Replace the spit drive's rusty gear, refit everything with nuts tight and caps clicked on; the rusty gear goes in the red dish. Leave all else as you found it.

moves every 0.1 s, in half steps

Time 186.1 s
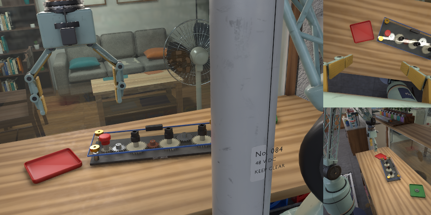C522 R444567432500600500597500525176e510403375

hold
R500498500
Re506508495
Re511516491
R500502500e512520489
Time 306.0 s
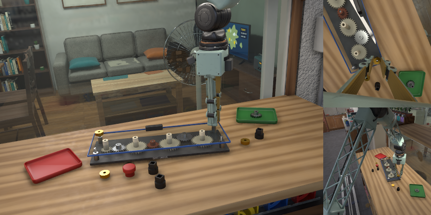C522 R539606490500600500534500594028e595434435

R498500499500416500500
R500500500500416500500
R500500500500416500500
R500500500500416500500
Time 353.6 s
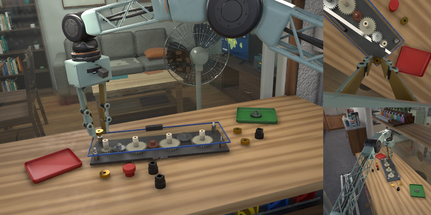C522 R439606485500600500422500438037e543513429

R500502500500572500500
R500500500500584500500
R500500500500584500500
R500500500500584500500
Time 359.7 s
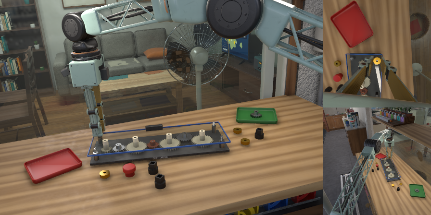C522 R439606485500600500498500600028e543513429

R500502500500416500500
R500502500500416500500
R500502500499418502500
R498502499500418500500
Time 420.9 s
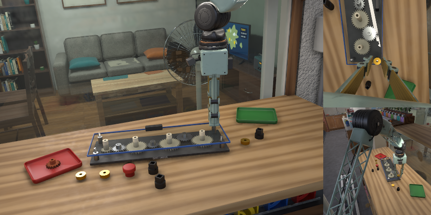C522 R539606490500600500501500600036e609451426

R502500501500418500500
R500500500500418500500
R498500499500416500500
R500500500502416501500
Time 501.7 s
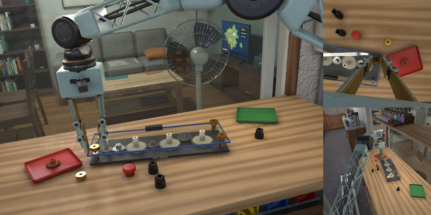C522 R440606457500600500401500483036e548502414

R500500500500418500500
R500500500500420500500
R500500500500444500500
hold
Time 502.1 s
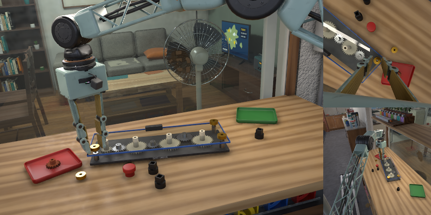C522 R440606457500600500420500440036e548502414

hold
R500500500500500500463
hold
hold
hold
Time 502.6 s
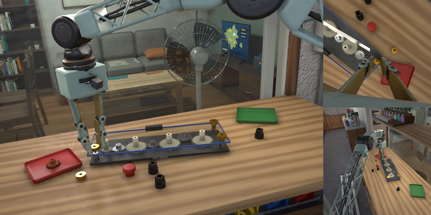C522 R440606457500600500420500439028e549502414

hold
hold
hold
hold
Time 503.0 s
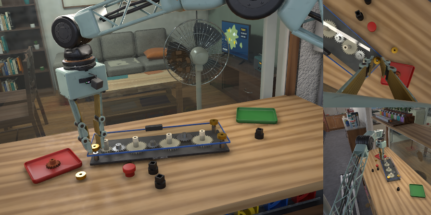C522 R440606457500600500420500440026e549502414

R500500500500536500500
R500500500500570500500
R500500500500582500500
R500500500500582500500
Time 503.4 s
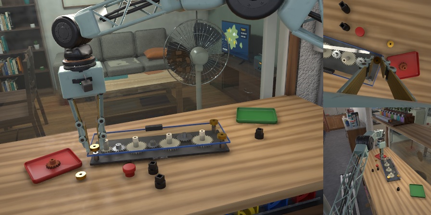C522 R440606457500600500402500483026e549502414

R500500500500584500500
R500500500500584500500
R498500499500584500500
R498500499500582500500
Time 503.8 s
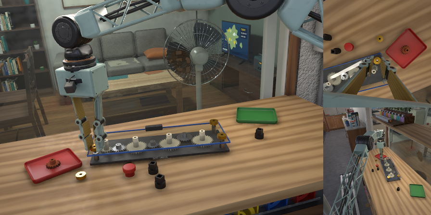C522 R441606457500600500410501543026e549502414

R498500499502564501500
R498500499502542501500
R498500499500528500500
R498500499500526500500
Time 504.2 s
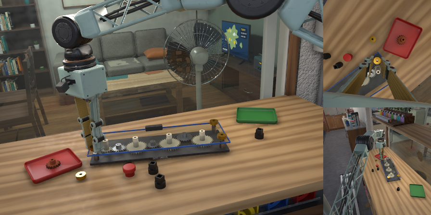C522 R441606457500600500428500569026e549502414

R498500499500526500500
R498500499499528502500
R497500501499528502500
R497500501500528500500
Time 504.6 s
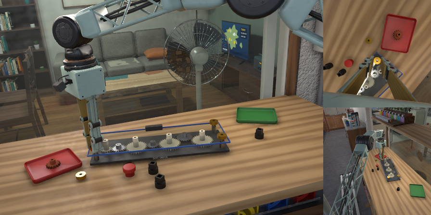C522 R441606457500600500444500583026e549502414

R497500501500542500500
R498500499500564500500
R497500501500580500500
R497500501500584500500
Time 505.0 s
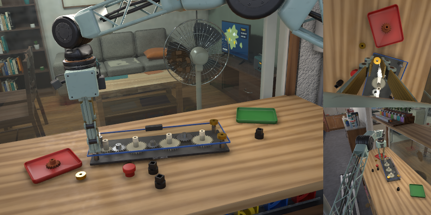C522 R441606457501600500489500599026e549502414

R497500501502584501500
R497500501502584501500
R497500501500582500500
R497500501500584500500
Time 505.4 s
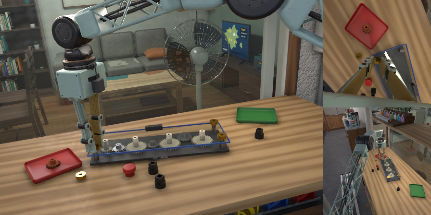C522 R441606457501600500548500588026e549502414

R497500501502584501500
R497500501502584501500
R499500502502582501500
R499500502502562501500
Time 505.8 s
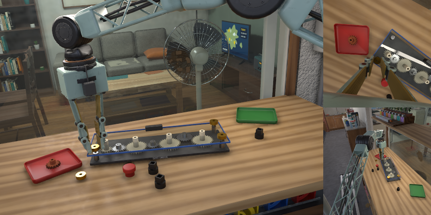C522 R441606457500600500589500545026e549502414

R499500502502540501500
R499500502500530500500
R499500502500528500500
R499500502502526501500
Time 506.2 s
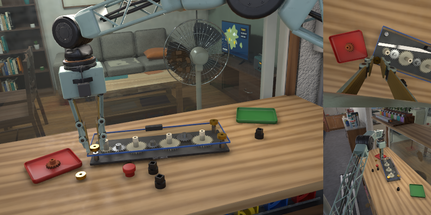C522 R441606457500600500597500523026e549502414

R499500502502526501500
R499500502500528500500
R499500502500528500500
R499500502500526500500
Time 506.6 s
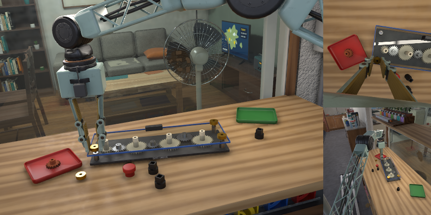C522 R441606457500600500600500503026e549502414

R499500502500526500500
R499500502500528500500
R499500502500528500500
R499500502500526500500
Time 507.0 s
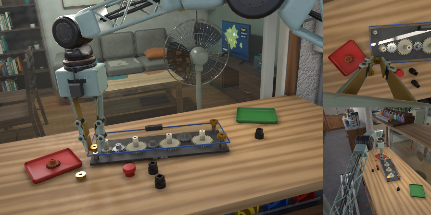C522 R440606457500600500598500483026e549502414

R499500502500526500500
R501500503500528500500
R501500503500528500500
R499500502500540500500
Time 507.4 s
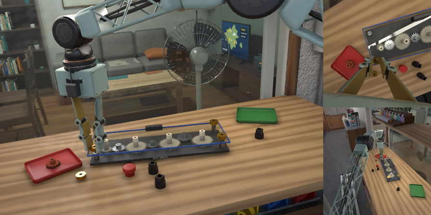C522 R440606457500600500593500462026e549502414

R499500502500560500500
R499500502500576500500
R501500503500564500500
R501500503500542500500
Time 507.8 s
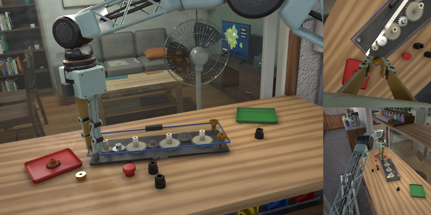C522 R440606457500600500566500425026e549502414

R501500503500530500500
R501500503500528500500
R501500503500528500500
R502500501501528498500
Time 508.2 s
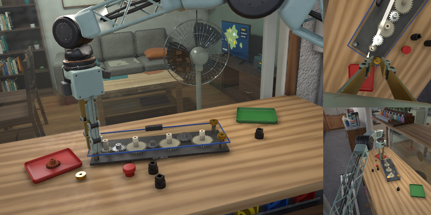C522 R440606457500600500548500412026e549502414

R502500501501526498500
R502500501500526500500
R502500501500542500500
R502500501500564500500
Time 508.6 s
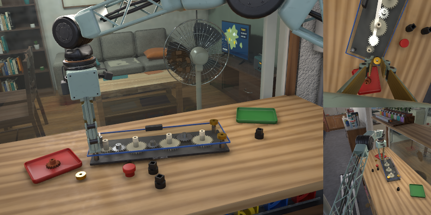C522 R440606457500600500522500403026e549502414

R502500501500576500510
R502500501500552500500
R502500501500520500500
hold
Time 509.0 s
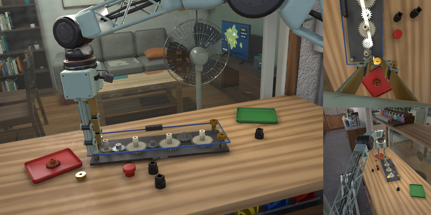C522 R441606457500600500492500400037e549502414

R498500499500496500500
R498500499500468500500
R500500500500436500500
R500500500500420500500
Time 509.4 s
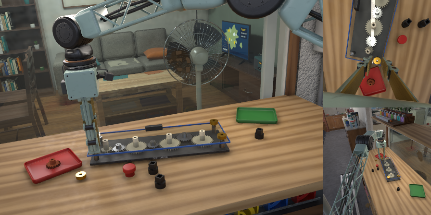C522 R440606457500600500522500402037e549502414

R500500500500416500500
R500500500500416500500
R500500500500428500500
R500500500500450500500
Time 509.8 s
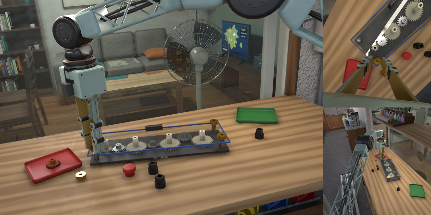C522 R440606457500600500571500429037e549502414

R500500500500468500500
R500500500500474500500
R500500500500474500500
R500500500500472500500
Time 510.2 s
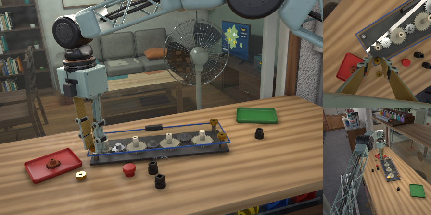C522 R440606457500600500584500445037e549502414

R500500500500472500500
R500500500500474500500
R500500500500464500500
R500500500500442500500
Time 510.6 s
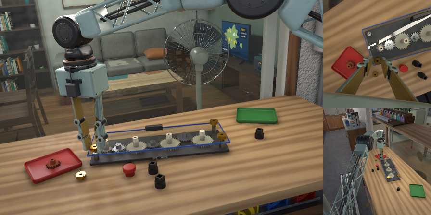C522 R440606457500600500595500468037e549502415

R500500500500426500500
R500500500500418500500
R500500500500416500500
R500500500502416501500
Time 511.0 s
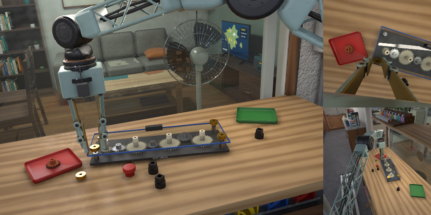C522 R440606457500600500596500528037e549502415

R500500500502416501500
R501498498500416500500
R500500500500418500500
R500500500500418500500
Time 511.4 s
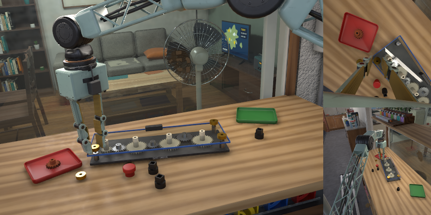C522 R440606457500600500562500578037e549502414

R500500500500416500500
R500500500500416500500
R500500500500416500500
R500500500500418500500
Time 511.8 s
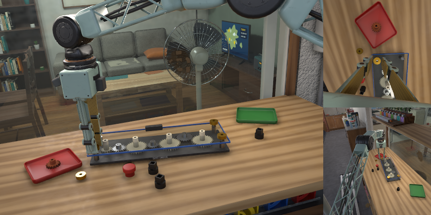C522 R440606457500600500505500600037e549502414

R500502500500436500500
R500500500500458500500
R500498500500470500500
R500500500500472500500
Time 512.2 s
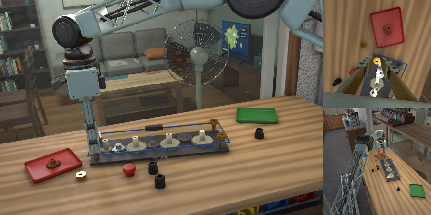C522 R440606457500600499473501596037e549502415

R500502500500474500500
R500500500502474501500
R500500500502472501500
R500498500500472500500
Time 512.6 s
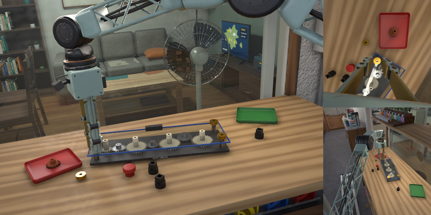C522 R440606457500600500454500589037e549501414

R499500502500460500500
R500500500500438500500
R501500498500420500500
R500500500500416500500
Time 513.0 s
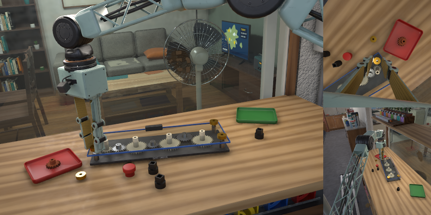C522 R440606457500600500418500557037e549502414

R500500500500416500500
R500500500500416500500
R500500500500416500500
R500500500500416500500
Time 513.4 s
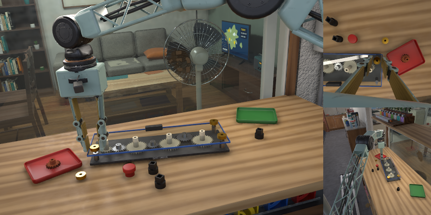C522 R440606457500600500400500499037e549502414

R500500500500436500500
R500500500500468500500
hold
hold
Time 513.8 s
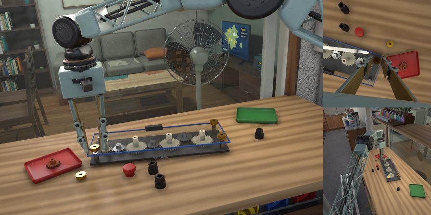C522 R440606457500600500403500477037e549502415

R500500500502502501463
hold
hold
hold
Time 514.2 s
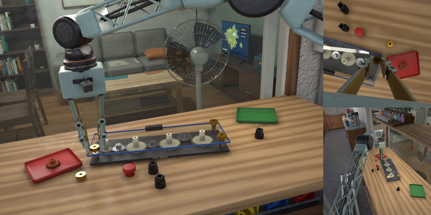C522 R441606457500600500403500477029e549501414

hold
hold
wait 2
R500500500500534500500
R500500500500568500500
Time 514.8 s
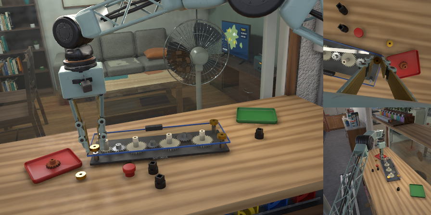C522 R441606457500600500401500486028e549501414

R500500500500584500500
R500500500500584500500
R499500502500584500500
R499500502500584500500
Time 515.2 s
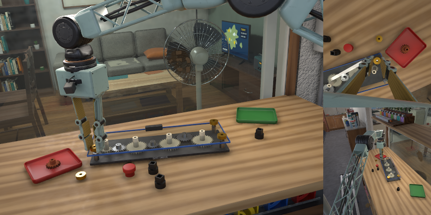C522 R441606457500600500411500546028e549501414

R499500502500584500500
R500500500500584500500
R499500502500584500500
R499500502500584500500
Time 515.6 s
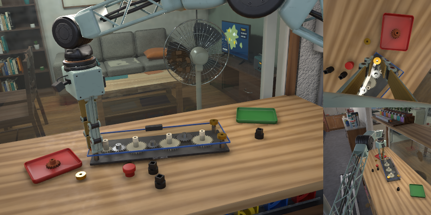C522 R441606457500600500455500589028e549502414

R499500502500584500500
R499500502499584502500
R499500502499584502500
R499500502500584500500
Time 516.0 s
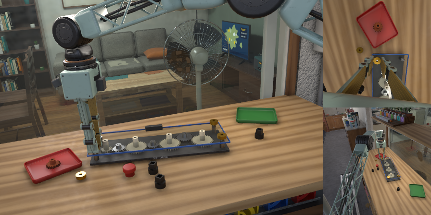C522 R441606457500600500515500599028e549502414

R499500502500582500500
R499500502500582500500
R499500502499584502500
R499500502500584500500
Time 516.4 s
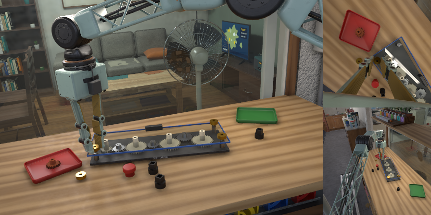C522 R441606457500600500569500572028e549502414

R499500502500584500500
R499500502502584501500
R499500502502584501500
R499500502502584501500
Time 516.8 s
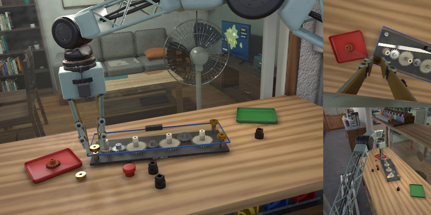C522 R440606457500600500598500518028e549502414

R499500502500584500500
R499500502500584500500
R499500502500584500500
R499500502500584500500
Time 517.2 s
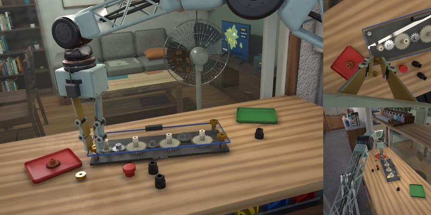C522 R440606457500600500590500457028e549502414

R499500502500584500500
R499500502500584500500
R499500502500584500500
R499500502500584500500
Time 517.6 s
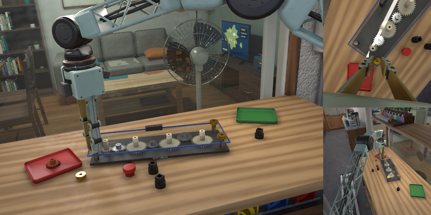C522 R440606457500600500549500413028e549502414

R500500500500584500500
R500500500500582500510
R500500500500562500508
R499500502500530500500
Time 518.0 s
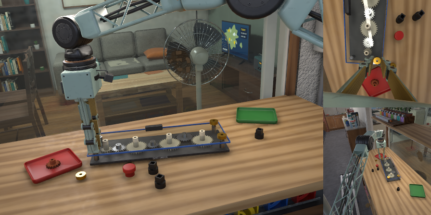C522 R440606457500600500495500400029e549502414

hold
hold
R501500498500476500500
R501500498500444500500
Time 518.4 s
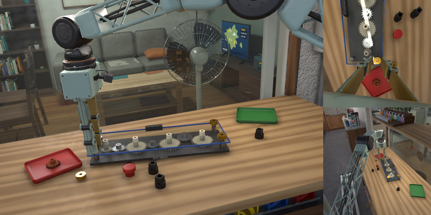C522 R440606457500600500497500400036e549502414

R500500500500422500500
R500500500500416500500
R500500500500416500500
R500500500500416500500
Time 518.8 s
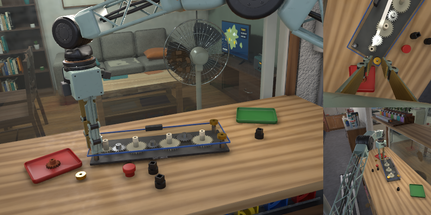C522 R440606457500600500554500416036e549502414

R500500500500416500500
R500500500500416500500
R500500500500416500500
R500500500500416500500
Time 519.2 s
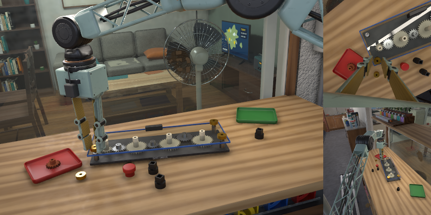C522 R440606457500600500593500463036e549502414

R500500500500418500500
R500500500500418500500
R500500500500416500500
R500500500500416500500
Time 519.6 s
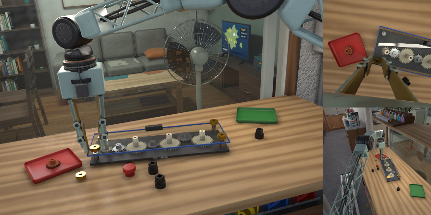C522 R440606457500600500597500524036e549502414

R500500500500416500500
R500500500500418500500
R500500500500416500500
R500500500500416500500
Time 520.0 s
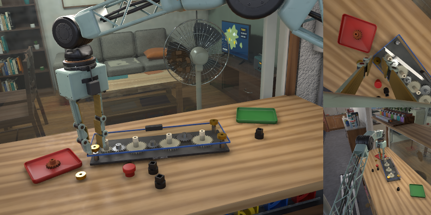C522 R440606457500600500565500576036e549502414

R500500500500416500500
R500500500500418500500
R500500500500416500500
R500500500500416500500
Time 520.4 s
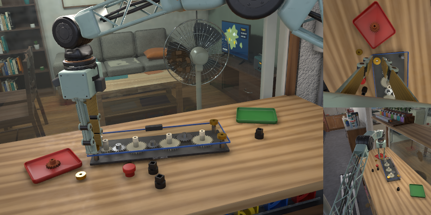C522 R440606457500600500509500600036e549502414

R500500500500416500500
R500500500500418500500
R500500500500418500500
R500500500500416500500
